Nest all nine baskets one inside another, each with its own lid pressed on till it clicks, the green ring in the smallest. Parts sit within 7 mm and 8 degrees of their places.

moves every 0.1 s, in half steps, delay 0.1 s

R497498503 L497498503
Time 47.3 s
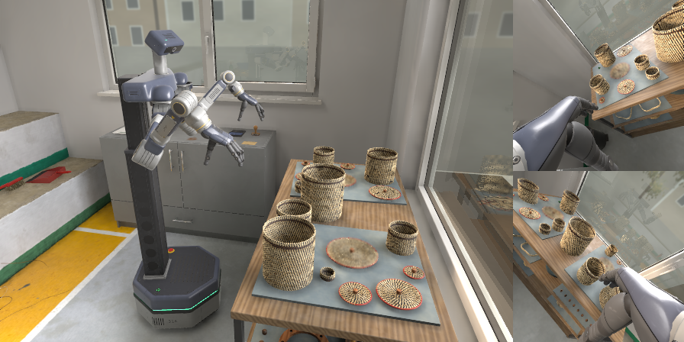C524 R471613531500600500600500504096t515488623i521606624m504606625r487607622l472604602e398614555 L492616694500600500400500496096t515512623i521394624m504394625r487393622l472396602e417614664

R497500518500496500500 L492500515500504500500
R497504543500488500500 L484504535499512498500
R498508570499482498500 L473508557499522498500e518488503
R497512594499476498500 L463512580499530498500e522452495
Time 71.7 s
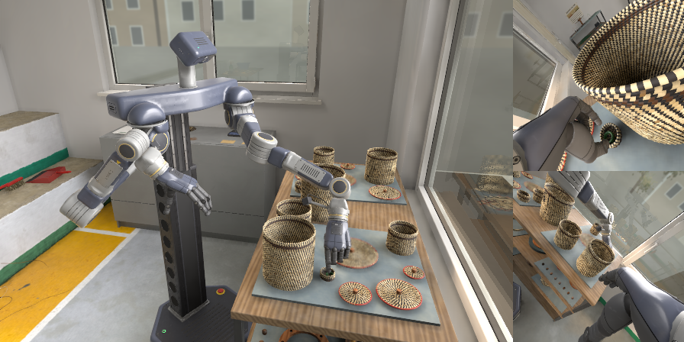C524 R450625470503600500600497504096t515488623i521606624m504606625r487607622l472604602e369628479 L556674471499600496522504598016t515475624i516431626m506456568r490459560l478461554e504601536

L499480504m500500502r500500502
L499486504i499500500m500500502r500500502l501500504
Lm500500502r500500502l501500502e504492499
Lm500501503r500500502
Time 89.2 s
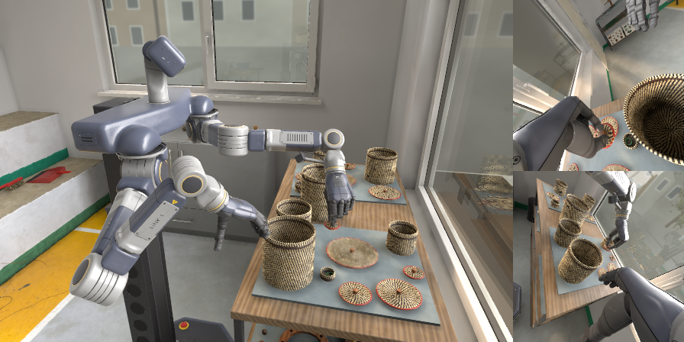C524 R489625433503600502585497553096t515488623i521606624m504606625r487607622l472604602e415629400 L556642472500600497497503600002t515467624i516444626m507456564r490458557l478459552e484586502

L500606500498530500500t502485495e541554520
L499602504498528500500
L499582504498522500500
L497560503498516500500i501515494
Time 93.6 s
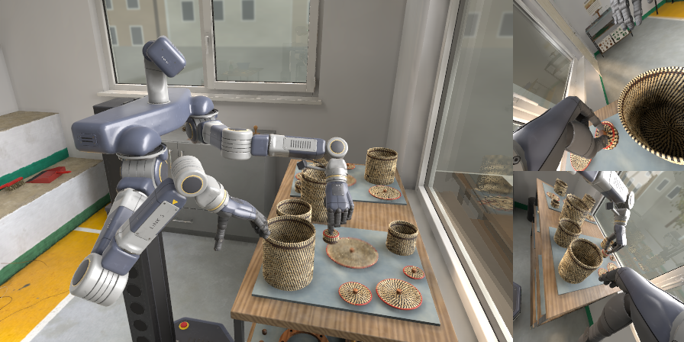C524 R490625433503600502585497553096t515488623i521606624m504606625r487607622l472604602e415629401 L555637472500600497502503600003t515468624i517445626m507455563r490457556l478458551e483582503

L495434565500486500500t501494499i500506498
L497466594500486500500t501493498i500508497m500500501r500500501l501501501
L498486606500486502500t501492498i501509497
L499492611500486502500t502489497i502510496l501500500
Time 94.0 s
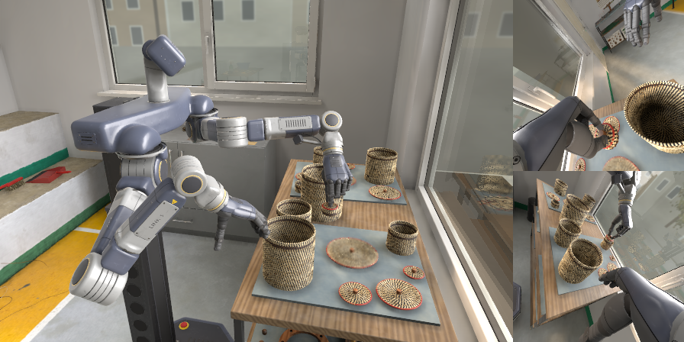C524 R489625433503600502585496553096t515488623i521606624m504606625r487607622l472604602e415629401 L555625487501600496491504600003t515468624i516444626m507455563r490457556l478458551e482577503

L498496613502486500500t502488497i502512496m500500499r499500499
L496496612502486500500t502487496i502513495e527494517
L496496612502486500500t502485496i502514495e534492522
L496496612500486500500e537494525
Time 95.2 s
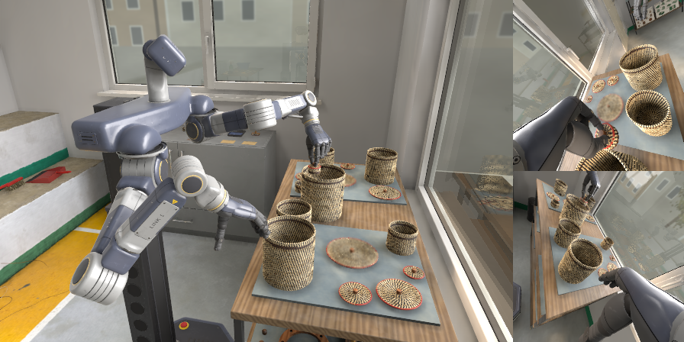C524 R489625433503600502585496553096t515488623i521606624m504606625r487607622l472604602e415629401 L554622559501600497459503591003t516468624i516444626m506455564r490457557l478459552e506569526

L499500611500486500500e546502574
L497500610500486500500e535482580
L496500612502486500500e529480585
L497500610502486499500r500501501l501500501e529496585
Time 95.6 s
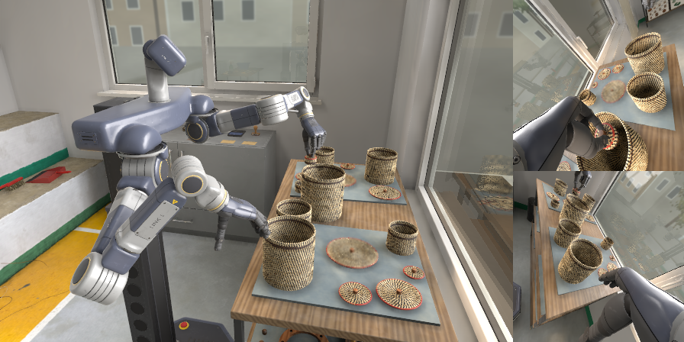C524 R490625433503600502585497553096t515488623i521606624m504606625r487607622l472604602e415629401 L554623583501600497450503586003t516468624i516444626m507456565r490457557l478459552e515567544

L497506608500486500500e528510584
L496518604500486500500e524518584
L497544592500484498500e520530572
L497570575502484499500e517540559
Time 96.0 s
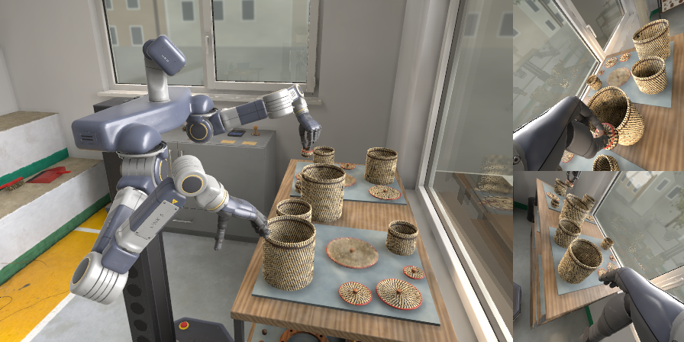C524 R489625434503600502585497553096t515488623i521606624m504606625r487607622l472604602e415629401 L553626606501600497441503580003t516468624i516444626m507456565r490458558l478459553e520571562

L496586561502486500500t501493498i501508497
L496592552500486500500t501491498i501509497r500499499l500500499
L497594549500486498500t501489497i502510496m500499499
L497590547502486499500t501488496i502511496r500499498l500499499e505548542
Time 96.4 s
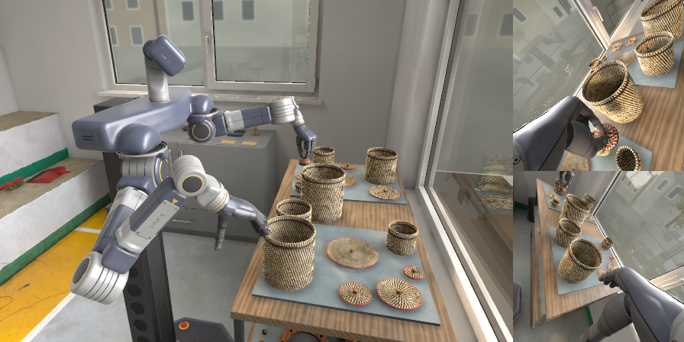C524 R490625434503600502585497553096t515488623i521606624m504606625r487607622l472604602e415629401 L553645619501600497432503573003t516468624i516444625m507456565r490458558l478459552e523582573

L497574540502488500500t501487496i502513495m500499498l500499499e500534535
L497554530500492500500t502485496i502514495
L499528514500496498500t502486496
Lt502490498i502510497
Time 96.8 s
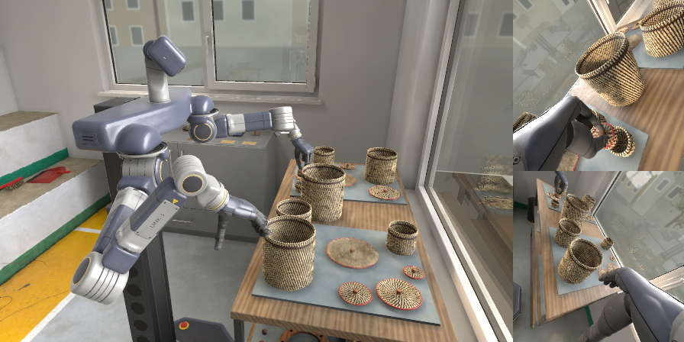C524 R489625434503600502585497553096t515488623i521606624m504606625r487607622l472604602e415629401 L553660627501600498427503568003t515467624i516445625m507455563r490457556l478458551e522589579

L496498499t501494498i501507498
Lm500501501r500500501
Lm500501502l501501501
hold
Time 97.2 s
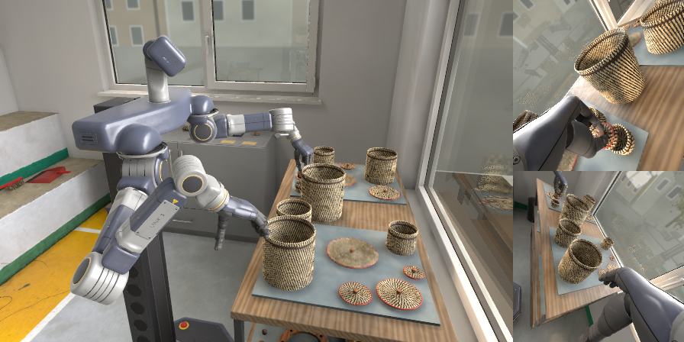C524 R489625434503600502585497553096t515488623i521606624m504606625r487607622l472604602e415629401 L553660627502600498427503568003t516468624i516444626m507455563r490457557l478458551e522589579

hold
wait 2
L499498498
hold
hold
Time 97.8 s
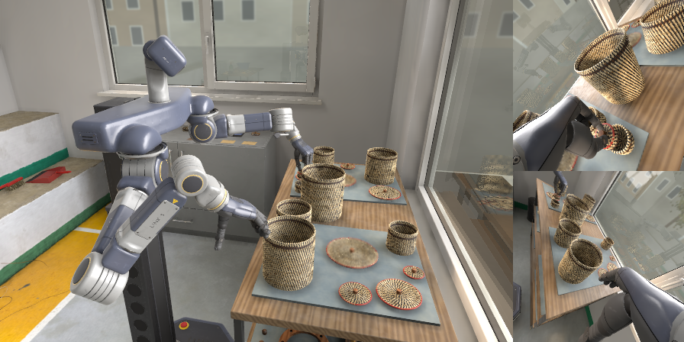C524 R489625434503600502585497553096t515488623i521606624m504606625r487607622l472604602e415629401 L553660627502600498427503568003t516468624i516444626m507456565r490457557l478459552e523589579

L498500500
hold
L496502499
L497516497
L497530493
L497532493
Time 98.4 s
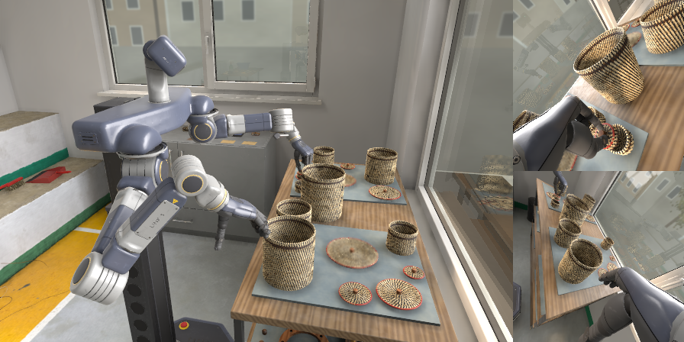C524 R489625434503600502585497553096t515488623i521606624m504606625r487607622l472604602e415629401 L553663627502600498427503568003t516468624i516444626m507456565r490457557l478459552e523591578

L497526497
L496526499
L496528499
L498528500e499510506
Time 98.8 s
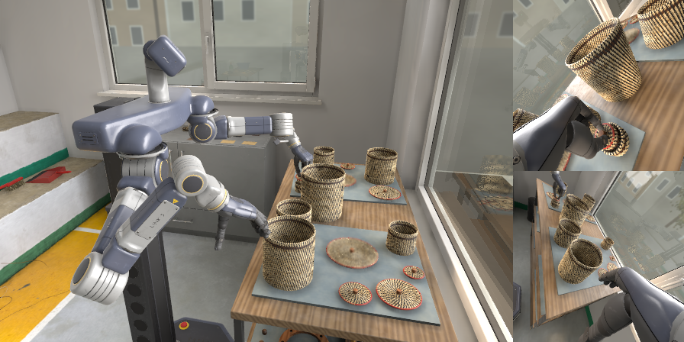C524 R489625434503600502585497553096t515488623i521606624m504606625r487607622l472604602e415629401 L553669626502600498427503568003t516468624i516444626m507456565r490457557l478459552e523595578

L498528500
L496526499
L496522499
L498512500
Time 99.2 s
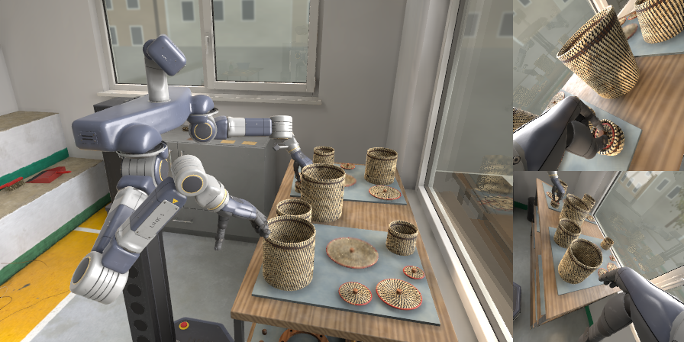C524 R489625434503600502585497553096t515488623i521606624m504606625r487607622l472604602e415629401 L552676626502600498427503568003t516468624i516444626m507456565r490457557l478459552e522597579

L498506500t500495499i501505498
Lt500498500i500502500
Lt500501500i500499500
Lt500502500i500498500
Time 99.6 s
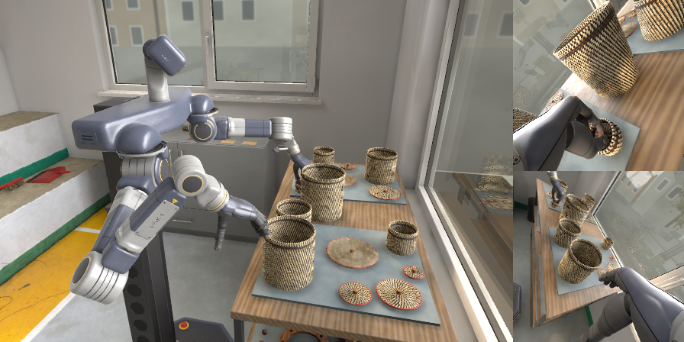C524 R489625434503600502585497553096t515488623i521606624m504606625r487607622l472604602e415629401 L552677625502600498427503568004t515469624i516444626m507456565r490457557l478459552e522598580

L500498502t500504500i499497500
L498496501t500505500i499495500
L498492500t500506500i499492500m500501503r500500502l500501503
L498486500t500501500m500502504r500503504
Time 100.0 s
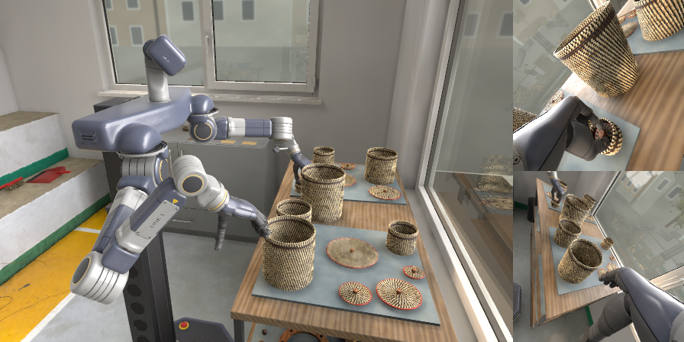C524 R490625434503600502585497553096t515488623i521606624m504606625r487607622l472604602e415629401 L553676626502600498427503568011t515474624i515439626m507456565r490457558l478459553e522598579

L498478500t500498500m500502505r500501504
L498474500t500497500i500499500m499502504l500500502
L498476500m499500502r500500502
L498480501m500500502r500500502l501500502
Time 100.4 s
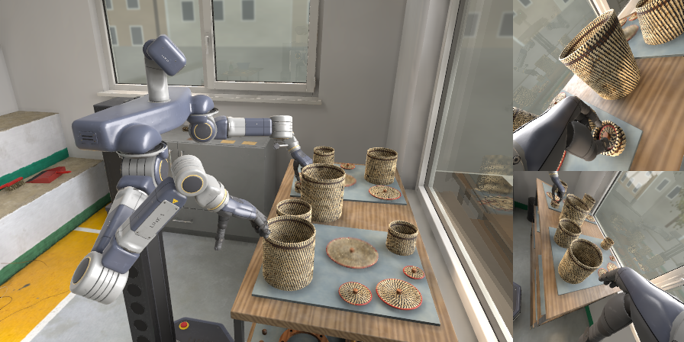C524 R489625434503600502585497553096t515488623i521606624m504606625r487607622l472604602e415629401 L553671625502600498427503568010t515472624i515435626m506458571r490459562l478460556e523595578

L498486501m500500502r500500502
L498494500m500500502r500500502l500500502
Lm500499502r500500502l500500502
hold
Lr500501501
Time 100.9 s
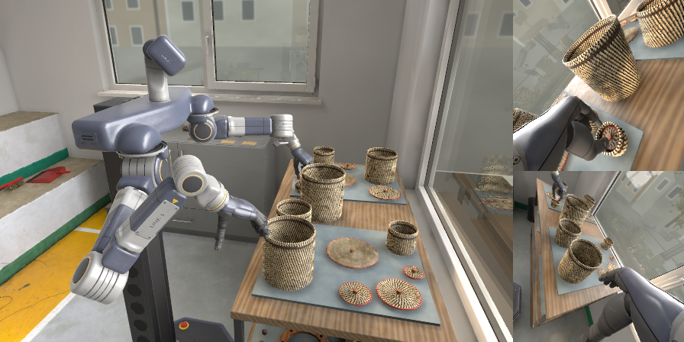C524 R489625434503600502585497553096t515488623i521606624m504606625r487607622l472604602e415629401 L553670626502600498427503568010t515472624i515435626m507458573r490459565l478460559e523594578

L500496500500498500500t500503500i500497499m500499501r500501501l501501501
L506482501500492500500e502484499
L517466506500484500500i500497500e501472496
L535456508500474500500
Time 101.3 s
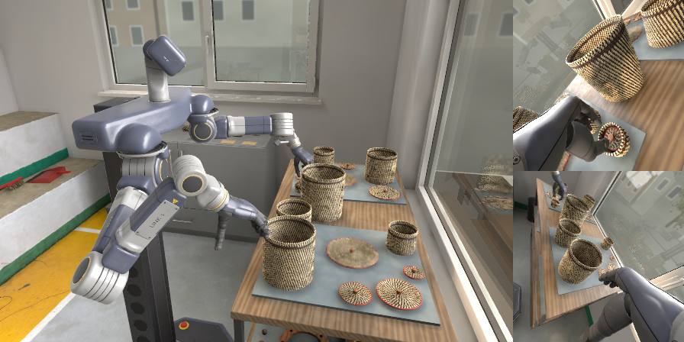C524 R489625434503600502585497553096t515488623i521606624m504606625r487607622l472604602e415629401 L555666626502600498423503563015t515474624i515433625m507457574r490460566l479461560e523591577

L551452512500468500500
L560450516500466500500
L562450516500466498500
L562452516500466498500e498476489
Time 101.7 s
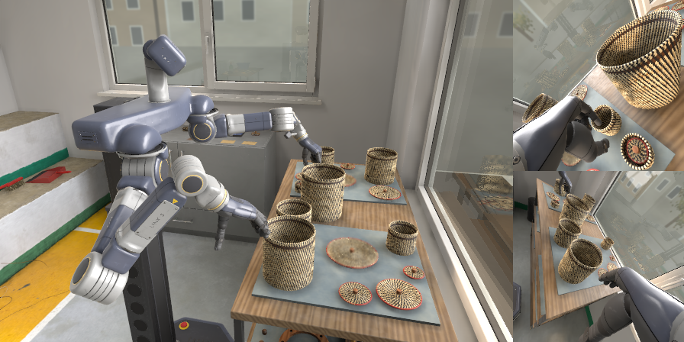C524 R490625434503600502585497553096t515488623i521606624m504606625r487607622l472604602e415629401 L567656629502600499409503542015t515474624i515432626m507457574r490460566l479461560e523586575

L562452515500466498500e499480494
L562452515500466498500e499484494
L558456516500468500500e499492496
L546464513500474500500e499494498
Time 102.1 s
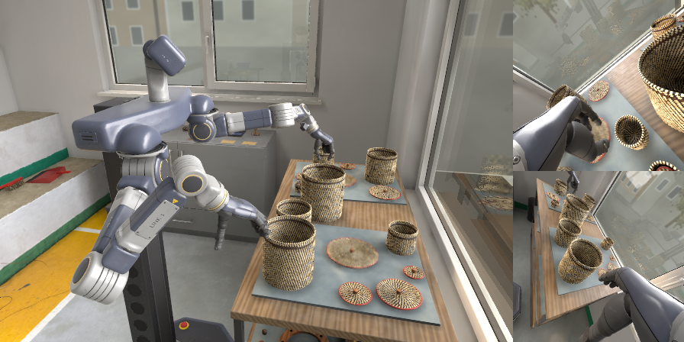C524 R489625434503600502585497553096t515488623i521606624m504606625r487607622l472604602e415629401 L581646632503600499402503518015t515474624i515432626m507457574r490460566l479461560e522582574

L533474510500480498500
L517484506
hold
hold
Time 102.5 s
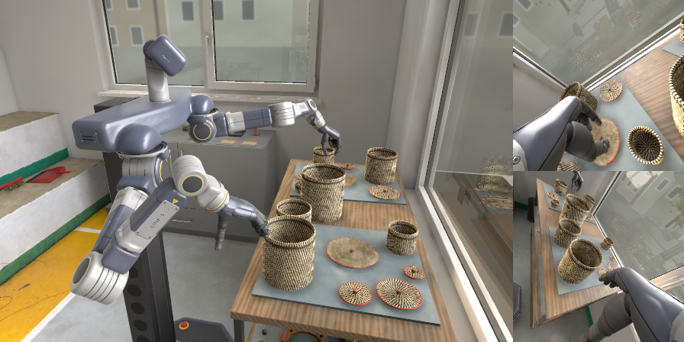C524 R489625434503600502585497553096t515488623i521606624m504606625r487607622l472604602e415629401 L586642634503600499400503509015t515474624i515432626m507457574r490460566l479461560e522582574

L496500499500498500500
hold
hold
B500500499
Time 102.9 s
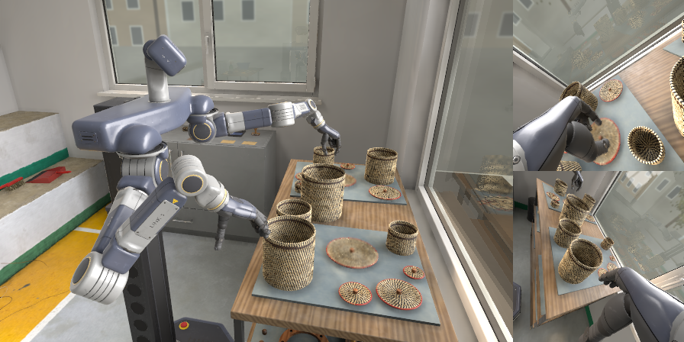C524 R489625434503600502585497553096t515488623i521606624m504606625r487607622l472604602e415629401 L586642634503600499400503508015t515474624i515432626m507457574r490460566l479461560e522582573

B500500494
B500500484
B500500473
B500500462
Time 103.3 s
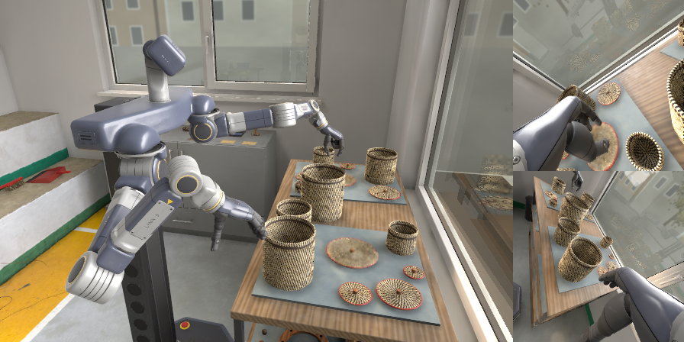C524 R485625431503600502587497549096t515488623i521606624m504606625r487607622l472604602e410629401 L591642626503600499401503513015t515475624i515432626m507457574r490460566l479461560e525582569

B500500452
B500500443
B500500436
B500500430
